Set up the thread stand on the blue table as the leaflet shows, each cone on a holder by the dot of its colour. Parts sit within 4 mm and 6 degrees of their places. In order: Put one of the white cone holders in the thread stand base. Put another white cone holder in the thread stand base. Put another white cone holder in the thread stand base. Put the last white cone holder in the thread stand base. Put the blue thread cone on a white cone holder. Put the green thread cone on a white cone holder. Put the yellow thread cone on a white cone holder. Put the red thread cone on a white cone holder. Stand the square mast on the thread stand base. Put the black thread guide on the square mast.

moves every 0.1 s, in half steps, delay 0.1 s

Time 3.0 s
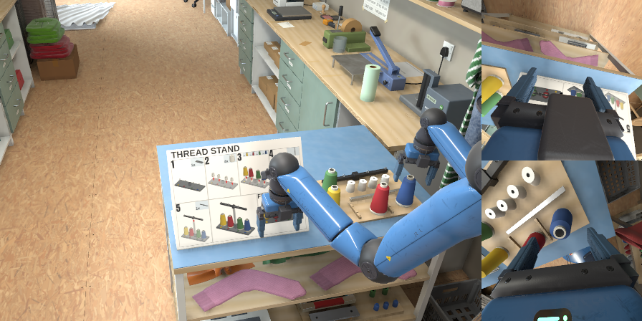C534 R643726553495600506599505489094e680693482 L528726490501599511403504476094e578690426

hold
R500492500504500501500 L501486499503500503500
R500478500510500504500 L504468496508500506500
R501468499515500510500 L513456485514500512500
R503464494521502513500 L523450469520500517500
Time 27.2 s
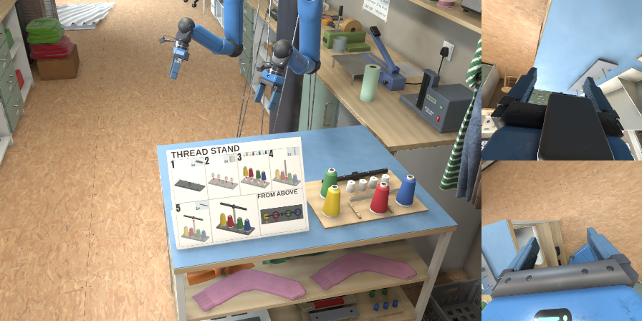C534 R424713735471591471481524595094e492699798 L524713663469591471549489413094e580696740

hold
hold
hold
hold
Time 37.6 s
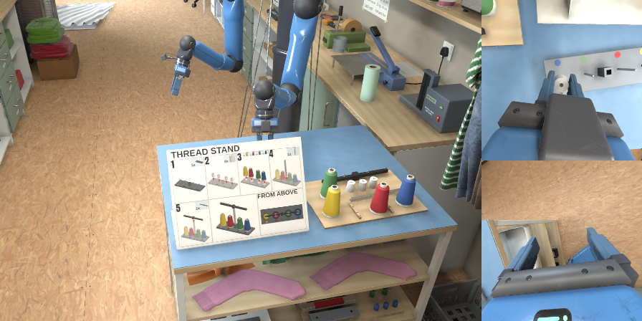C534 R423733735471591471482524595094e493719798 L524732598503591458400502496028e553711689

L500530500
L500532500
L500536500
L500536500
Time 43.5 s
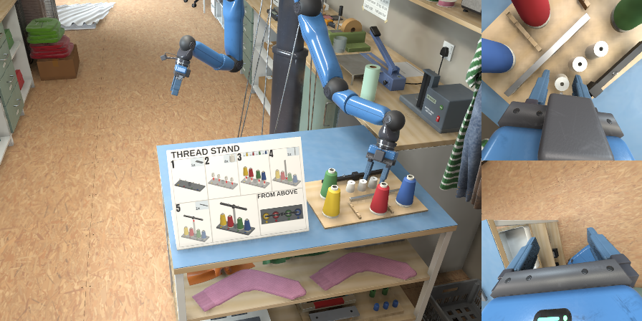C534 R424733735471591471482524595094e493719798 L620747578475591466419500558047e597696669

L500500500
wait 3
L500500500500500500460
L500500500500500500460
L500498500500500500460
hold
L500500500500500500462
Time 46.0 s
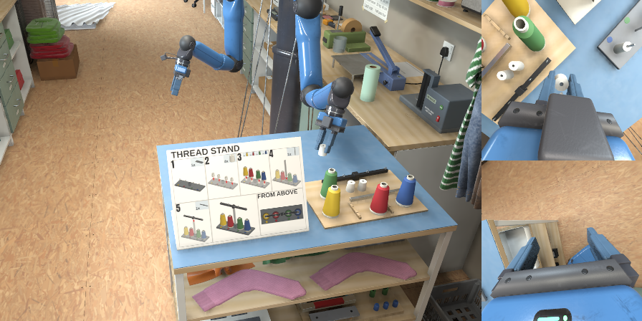C534 R423733735471591471482524595094e493719798 L569723595474591467422501563027e573710684

L401492510501504501500
L401494507499504501500
L400496503499504501500
L400496500501504501500
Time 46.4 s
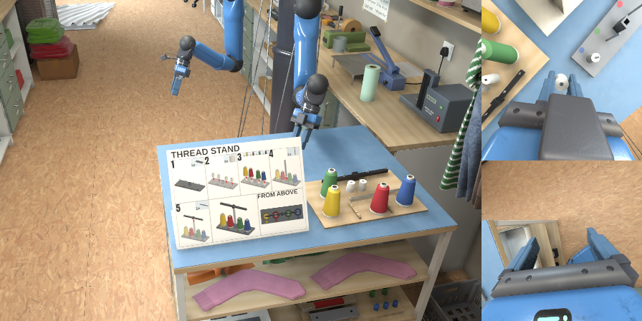C534 R424733735471591471482524595094e493719798 L547722598473590467424501565027e565711684

L401498496501504501500
L401502493
L401506490500502500500
L404508484500504500500
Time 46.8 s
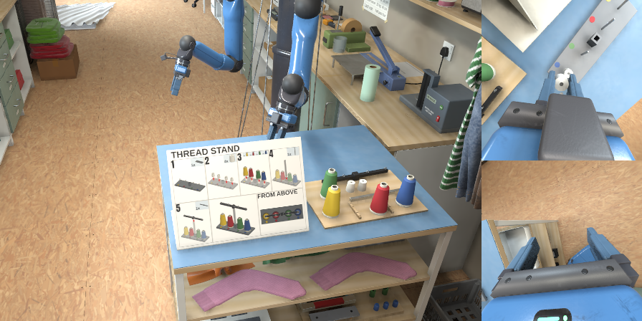C534 R424733735471591471482524595094e493719798 L524722597472591469426500567027e557709681

L410512482
L430518482
L456526487
L480522491
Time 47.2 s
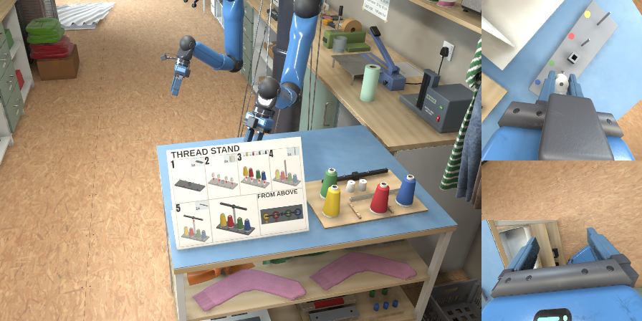C534 R423733735471591471482524595094e493719798 L506726593472591469427500568027e550706678

L496510496
L501502499
hold
hold
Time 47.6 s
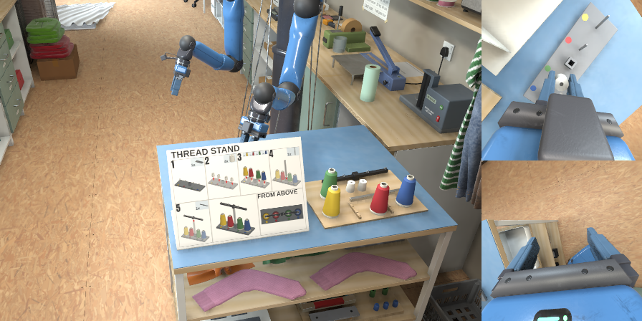C534 R424733735471591471482524595094e493719798 L505728592471591469427500568027e550706678

hold
L501506501
L501514501497502500500
L501520501
L501522501
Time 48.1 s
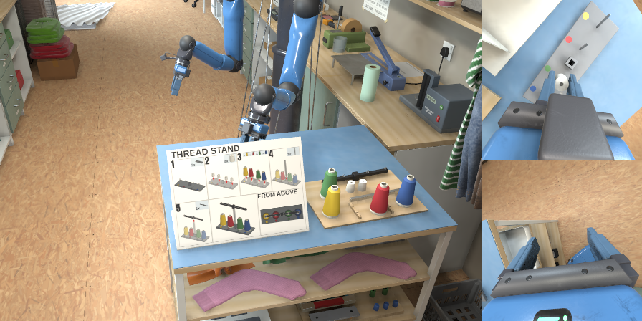C534 R423733735471591471482524595094e493719798 L505730592471590468427501569027e551707680

L500526500
L500532500
L500536500
L501538501
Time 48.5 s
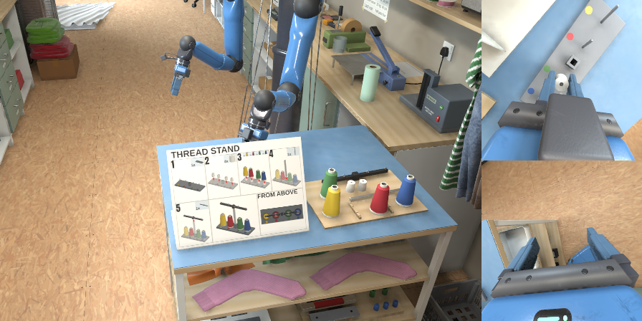C534 R423733735471591471482524595094e493719798 L505737592471590468427501569027e552708682

L500534500
L500528500
L500520500
L501516501
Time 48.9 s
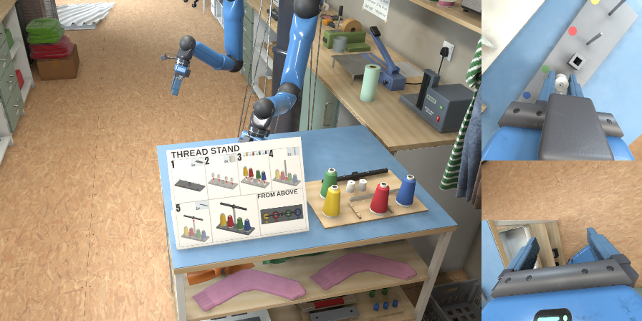C534 R424733735471591471482524595094e493719798 L505744592471590468427501569027e552708683

L501510501
L500506500
hold
hold
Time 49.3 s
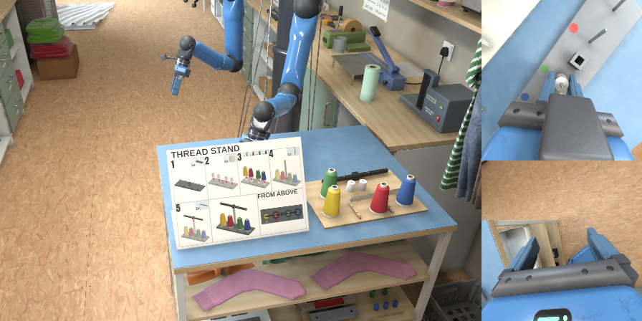C534 R424733735471591471482524595094e493719798 L505746592471590468427501569027e552709683

hold
L500504500500500500520
hold
hold
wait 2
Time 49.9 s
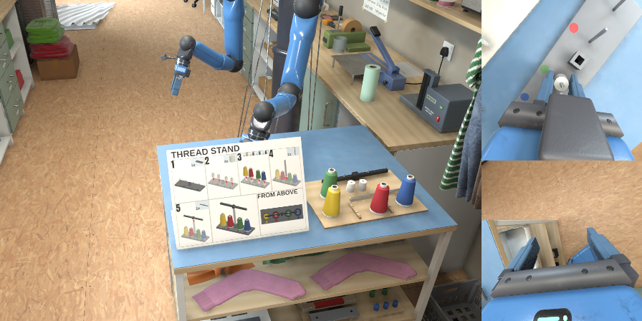C534 R424733735471591471482524595094e493719798 L505746592471590468427501569046e552709683

hold
L500484500
L500460500
L507438499
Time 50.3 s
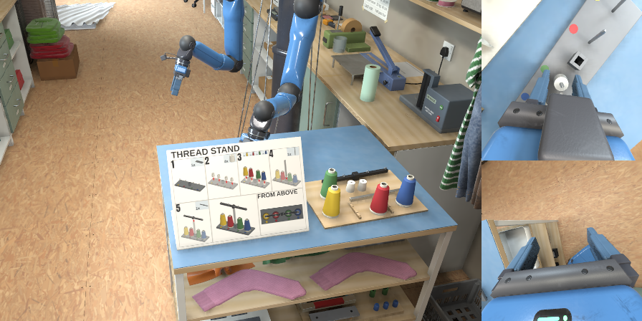C534 R423733735471591471482524595094e493719798 L505742592471590468427501569047e552708683

L520422497
L544424494500502500500
L572442488
L591462485500502500500
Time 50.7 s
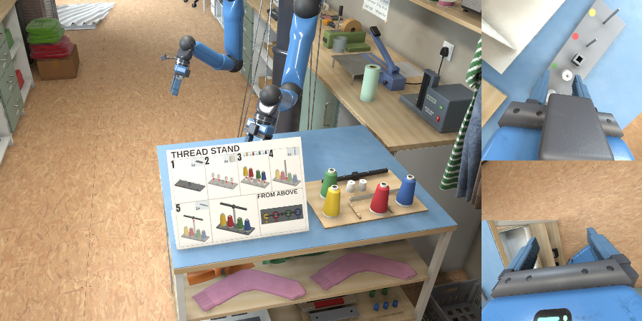C534 R423733735471591471482524595094e493719798 L515727591471590468428501569047e555707679

L599472485500504500500
L602480485
L601486483503504500500
L601490483501504499500
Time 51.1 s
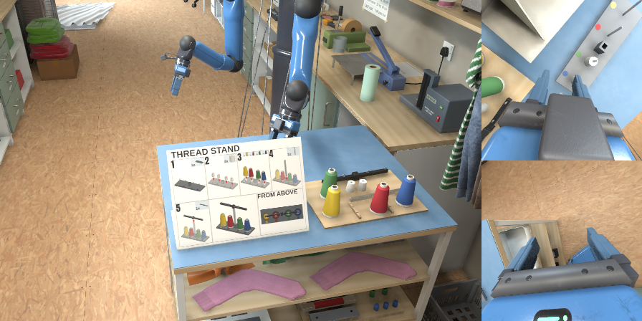C534 R424733735471591471482524595094e493719798 L537722587469590470430500571047e563706675

L602494485500504500500
L602498485500504500500
L604498483501504499500
L604500483501504499500
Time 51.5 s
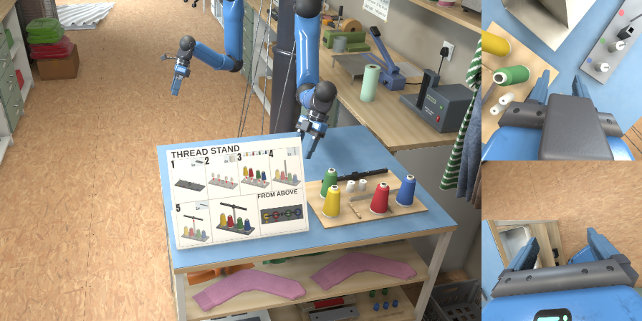C534 R423733735471591471482524595094e493719798 L560721583469590471432500574047e573704671

L602502485
L602504485500502500500
L602508485500504500500
L602512485
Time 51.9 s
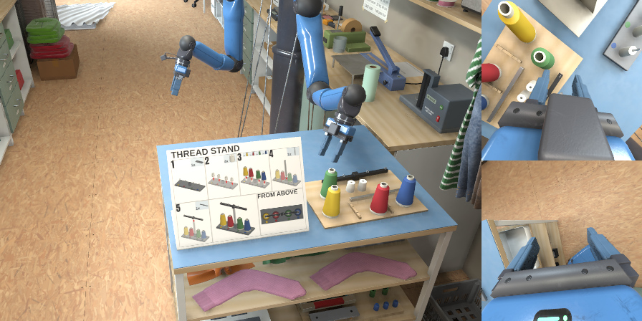C534 R423733735471591471482524595094e493719798 L583723579467590472434500576047e583699667

L601516483500502497500
L596524485500504497500
L588534487
L568540490
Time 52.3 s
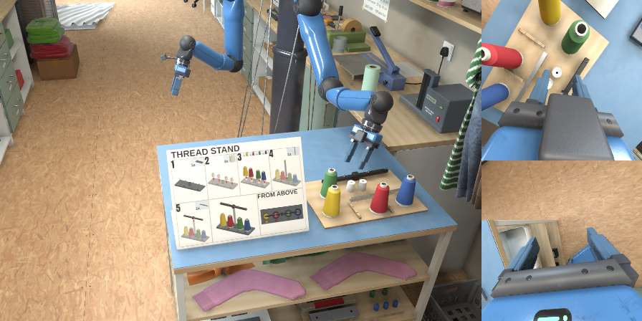C534 R424733735471591471482524595094e493719798 L604728575467591473436500577047e593693663

L541542494
L517532497499500499500
L504514499
hold
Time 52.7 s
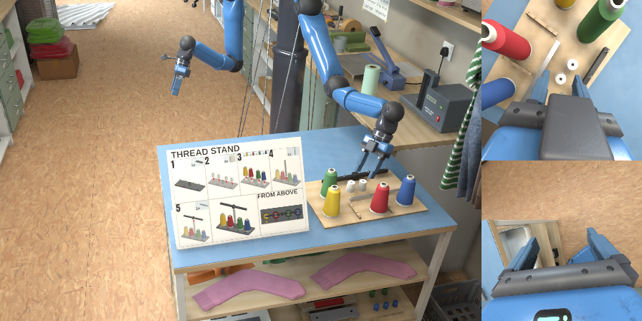C534 R424733735471591471482524595094e493719798 L610735574467591473437500577047e596691662

L500500500500500500500
hold
hold
L499514501
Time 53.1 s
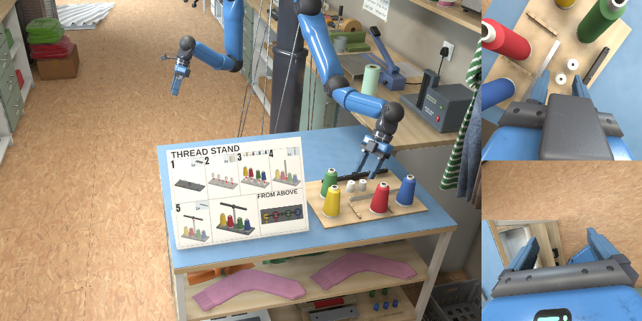C534 R424733735471591471482524595094e493719798 L610735574467591473437500577047e596691662

L496528501
L496540501
L499544501
L499540501
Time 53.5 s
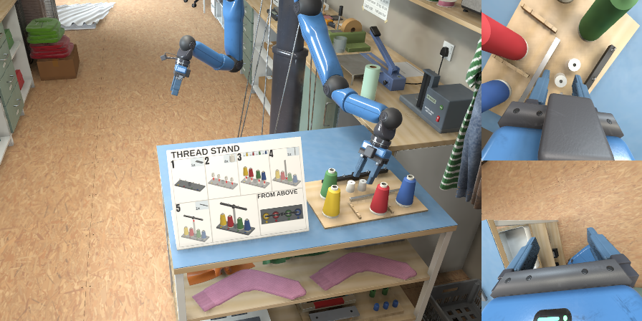C534 R423733735471591471482524595094e493719798 L609743575467591473437500577047e595692663

L500528500
L500514500
L501504501
hold
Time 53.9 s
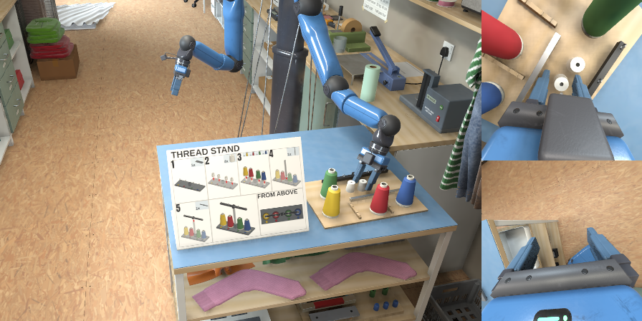C534 R424733735471591471482524595094e493719798 L609747575467591473437500577047e595692663

L500500500
hold
hold
L500500500500500500460
L500500500500500500460
L500498500500500500460
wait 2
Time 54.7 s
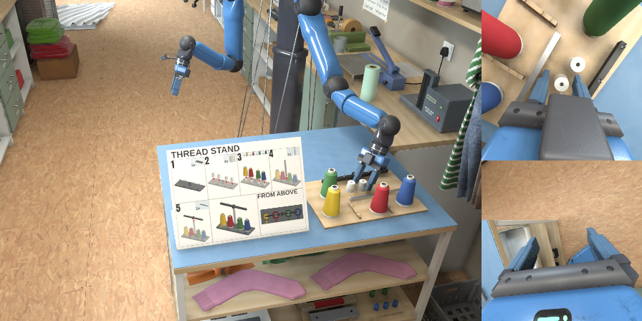C534 R424733735471591471482524595094e493719798 L609748574467591473437500577042e595692663

L500500500500500500465
hold
hold
L499488501
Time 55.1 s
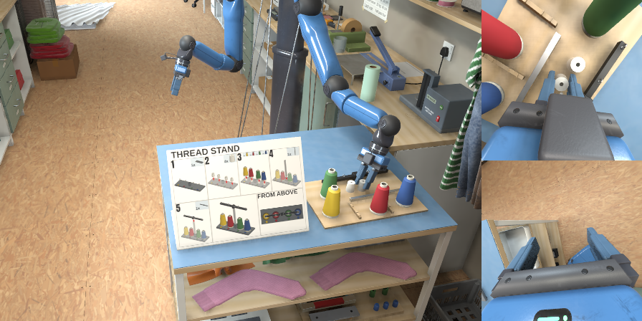C534 R424733735471591471482524595094e493719798 L609748574467591473437500577027e595692663

L499466501
L487442501
L470422501
L448420503
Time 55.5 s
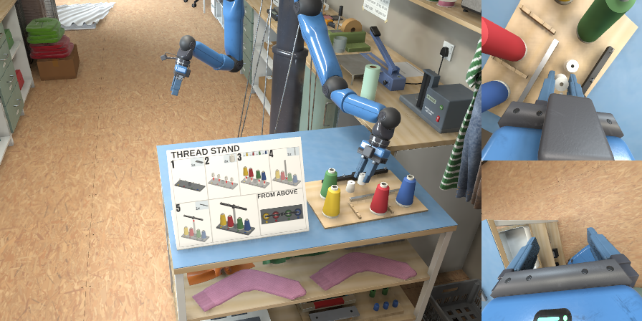C534 R424733735471591471482524595094e493719798 L606736575468591473436500577027e594693663

L428432506
L414446506
L405456506
L401466507
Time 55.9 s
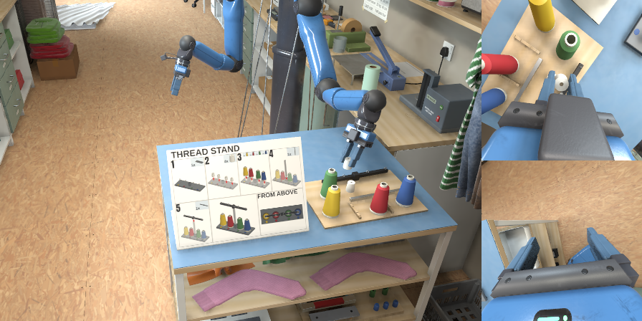C534 R423733735471591471482524595094e493719798 L588723576468591473436500577027e585696664

L399474505
L399476505
L398480507
L398484507
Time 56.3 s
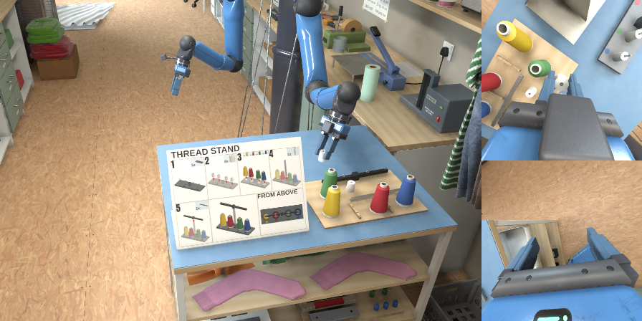C534 R424733735471591471482524595094e493719798 L565718578468591473436500577027e576699665

L398486507
L398488507
L397492505
L397494505
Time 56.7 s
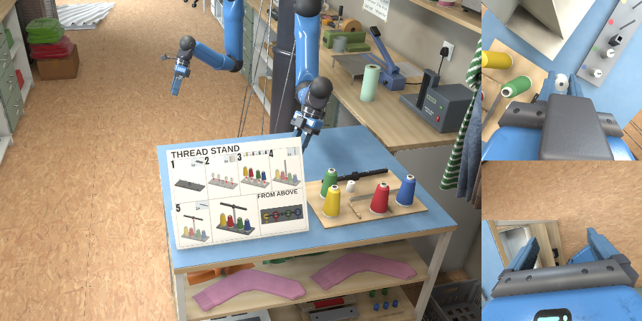C534 R424733735471591471482524595094e493719798 L542715579468591473436500577027e565699666

L397494505
L397498508
L397500508
L397502505
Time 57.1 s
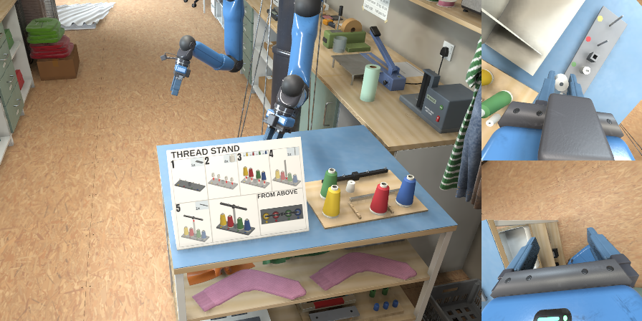C534 R423733735471591471482524595094e493719798 L519715581468591473436500577027e555698666

L398506507
L398510507
L398514507
L404522507
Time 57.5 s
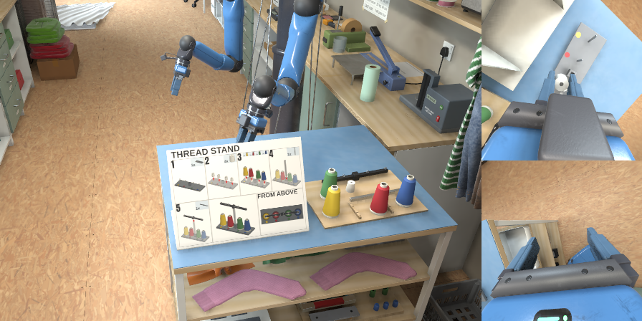C534 R423733735471591471482524595094e493719798 L496717583468591473436500577027e544695666

L412536507
L435542505
L465542501
L487532501
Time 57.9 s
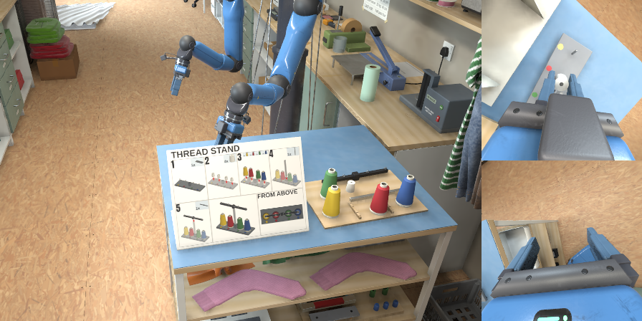C534 R423733735471591471482524595094e493719798 L481726584468591473436500577027e538694667

L499516501
hold
hold
hold
L500500500
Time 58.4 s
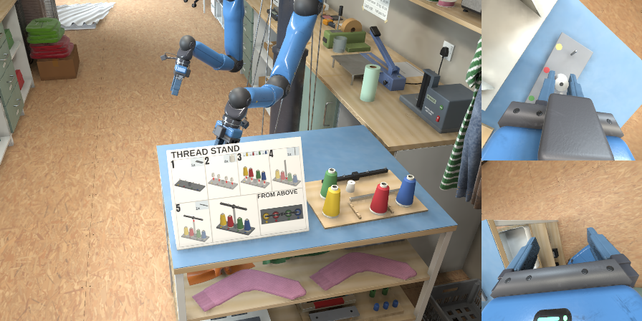C534 R423733735471591471482524595094e493719798 L481728584467591473437500577027e538694668

hold
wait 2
L501506501
L501514501
L501520499
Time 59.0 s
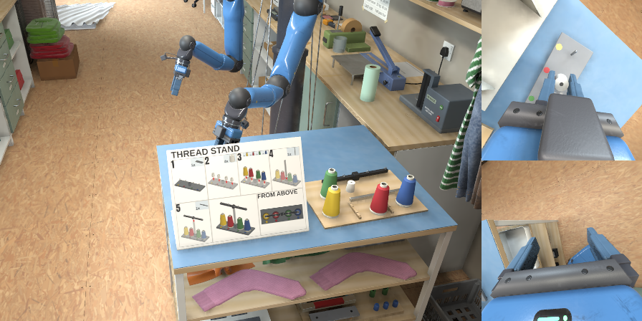C534 R423733735471591471482524595094e493719798 L481729584467591473437500577027e538695668

L501522499
L500528500
L500532500
L500534503
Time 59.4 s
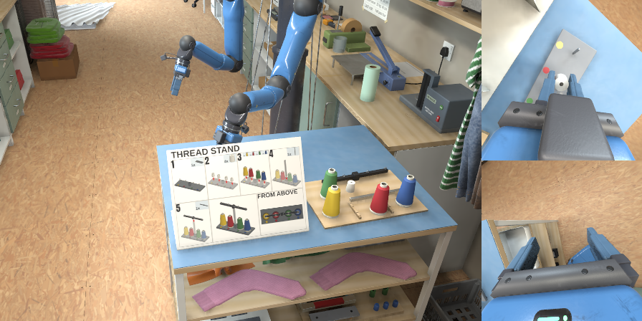C534 R423733735471591471482524595094e493719798 L481735584467591473437500577027e539695669

L501538501
L500534500
L500528500
L500522500
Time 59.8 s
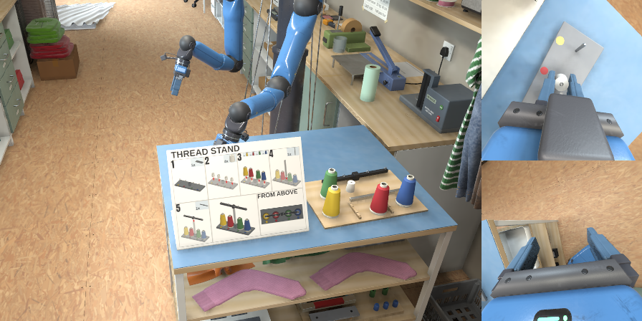C534 R423733735471591471482524595094e493719798 L481744584467591473437500577027e539696669

L500514500
L500508500
L501506501
hold
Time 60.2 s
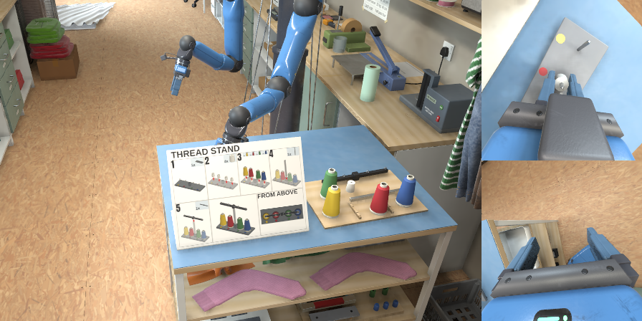C534 R424733735471591471482524595094e493719798 L481746584467591473437500577027e539696670

hold
L500500500500500500500
hold
hold
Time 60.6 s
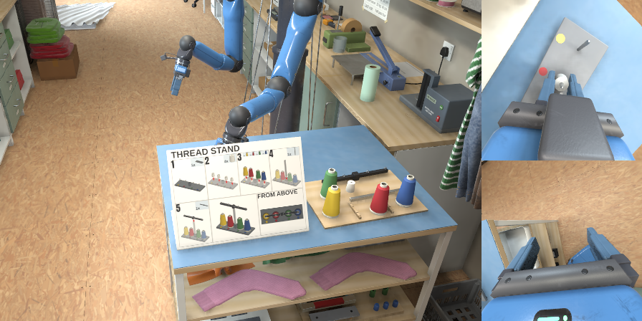C534 R424733735471591471482524595094e493719798 L481746584467590473437500577027e539697670

hold
L500500500500500500520
hold
hold
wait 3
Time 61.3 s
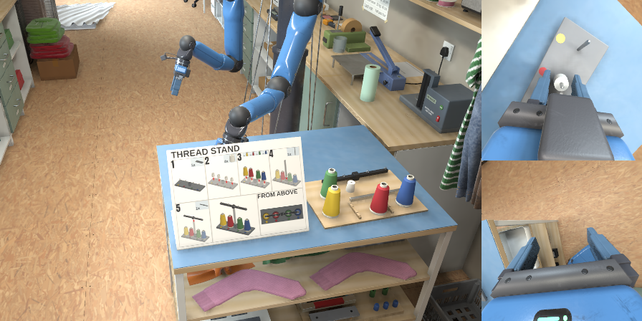C534 R423733735471591471482524595094e493719798 L481746584467590473437500577047e539697670

L500498500
L500482500
L501460501
L515442507500498500500
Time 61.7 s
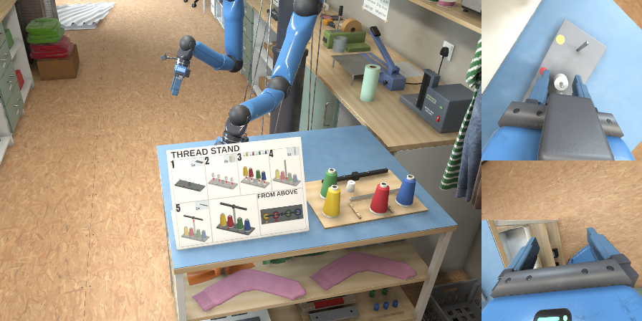C534 R423733735471591471482524595094e493719798 L481742584467590473437500577047e539696670

L535436513500494500500
L562450518500490500500
L586470523500488500500
L597482520500486500500
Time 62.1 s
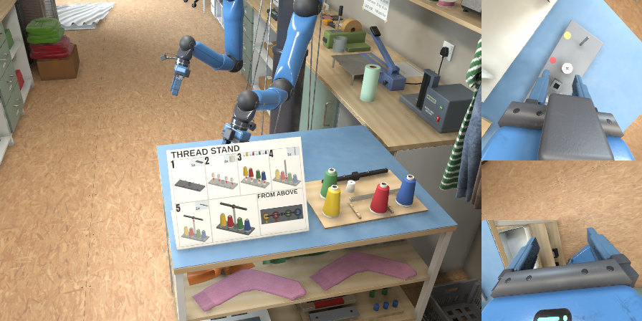C534 R423733735471591471482524595094e493719798 L494731588469590470431501573047e545702674

L603488514500482500500
L604494510500480500500
L603496506500480500500
L603496503500480500500
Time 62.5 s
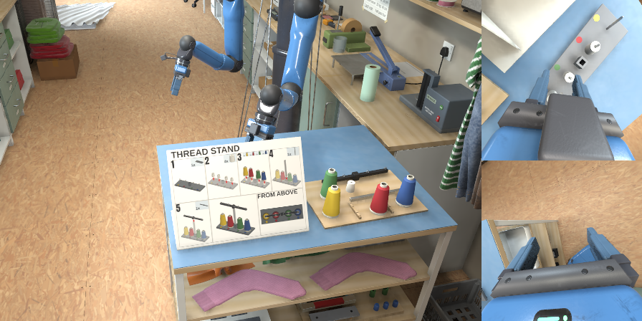C534 R424733735471591471482524595094e493719798 L517728590473590465422500562047e555707680

L603498500500478500500
L603498497499478501500
L603498495499478501500
L603498492500476500500
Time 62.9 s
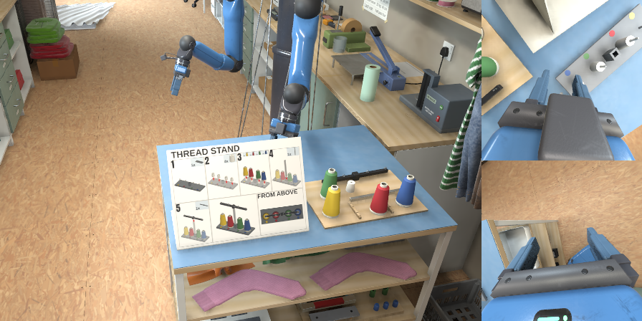C534 R424733735471591471482524595094e493719798 L540728589478589460413500548047e563710683

L603500489500476500500
L602502485499478499500
L602502482499478499500
L601502480499478499500
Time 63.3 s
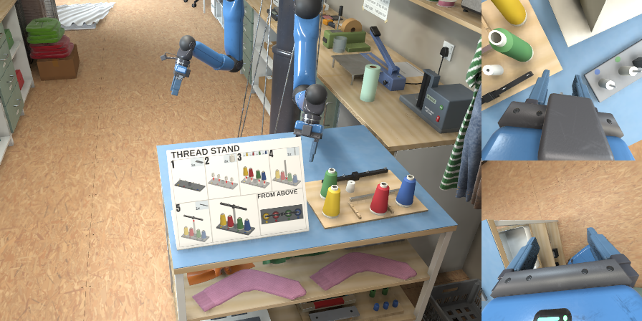C534 R423733735471591471482524595094e493719798 L563728585485589457405500532047e569710683

L601504478499480499500
L599506473499480501500
L597508470499482501500
L591512468499484499500
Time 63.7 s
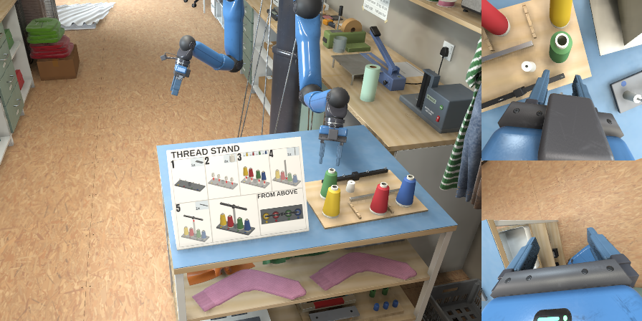C534 R424733735471591471482524595094e493719798 L585730579491589454402499518047e576708679

L584516466499486499500
L564520471499490499500
L540522478499494499500
L519514488
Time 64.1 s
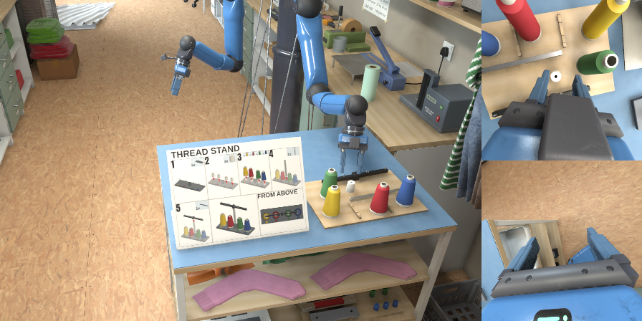C534 R424733735471591471482524595094e493719798 L599734573495588453401500510047e582704674

L506506497
hold
hold
hold
